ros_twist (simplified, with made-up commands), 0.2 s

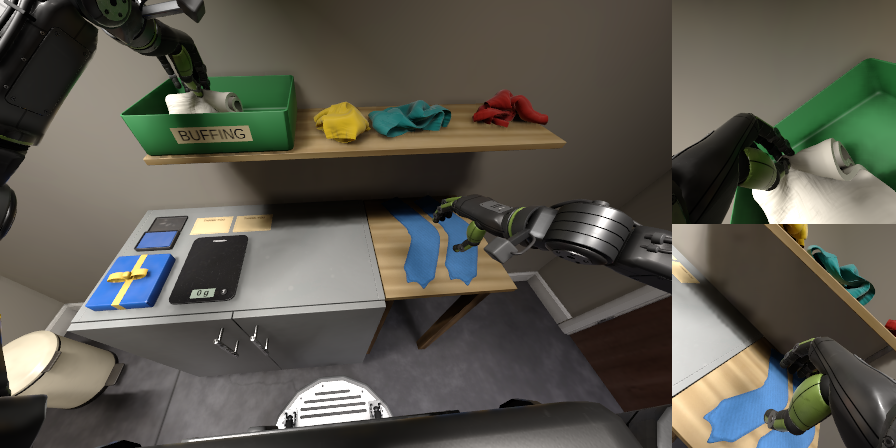R 398 -281 999, 25 8 -97, 93 26 26, 60, tips 14 10 124, 21 84 126, 4 84 125, -13 85 122, -28 86 109. L 644 235 1217, 26 1 -96, -96 -1 -26, 0, tips 11 -47 121, 23 -58 126, 3 -63 126, -13 -54 122, -27 -55 109. Base. Camera 101 -7 1382, 67 -5 -74, -8 -100 0

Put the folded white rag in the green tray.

right_twist: {linear: {x: 0.000, y: 0.000, z: 0.000}, angular: {x: 0.00, y: 0.00, z: 0.00}}
right_gripper: {position: 0.060}
right_thumb: {thumb_x: 0.000, thumb_y: 0.000, thumb_z: 0.000}
right_index: {index_x: 0.000, index_y: 0.000, index_z: 0.000}
right_middle: {middle_x: 0.000, middle_y: 0.000, middle_z: 0.000}
right_ring: {ring_x: 0.000, ring_y: 0.000, ring_z: 0.000}
right_little: {little_x: 0.000, little_y: 0.000, little_z: 0.000}
left_twist: {linear: {x: 0.065, y: -0.003, z: -0.041}, angular: {x: 0.00, y: 0.00, z: 0.00}}
left_gripper: {position: 0.000}
left_thumb: {thumb_x: 0.000, thumb_y: 0.000, thumb_z: 0.000}
left_index: {index_x: 0.000, index_y: 0.000, index_z: 0.000}
left_middle: {middle_x: 0.000, middle_y: 0.000, middle_z: 0.000}
left_ring: {ring_x: 0.000, ring_y: 0.000, ring_z: 0.000}
left_little: {little_x: 0.000, little_y: 0.000, little_z: 0.000}
cmd_vel: {linear: {x: 0.000, y: 0.000}, angular: {z: 0.00}}
